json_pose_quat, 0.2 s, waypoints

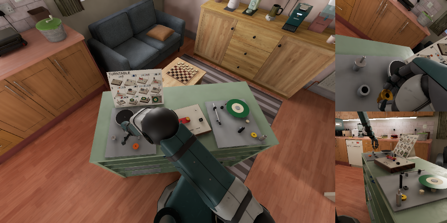R 172 615 106, -5 2 -100, 27 96 1, 18, tips 16 30 124, 24 63 125, 6 62 125. Base. Head 32 58. Camera -2 210 943, 45 28 -85, 53 -85 0
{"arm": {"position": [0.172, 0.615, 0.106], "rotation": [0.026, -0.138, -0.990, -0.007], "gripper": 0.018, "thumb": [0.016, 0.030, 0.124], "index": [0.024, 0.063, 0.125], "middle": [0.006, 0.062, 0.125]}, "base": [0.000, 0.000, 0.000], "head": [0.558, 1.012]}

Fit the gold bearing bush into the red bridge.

{"arm": {"position": [0.212, 0.580, 0.117], "rotation": [0.022, -0.177, -0.984, -0.004], "gripper": 0.003, "thumb": [0.016, 0.041, 0.120], "index": [0.023, 0.056, 0.123], "middle": [0.006, 0.056, 0.123]}, "head": [0.561, 1.012]}
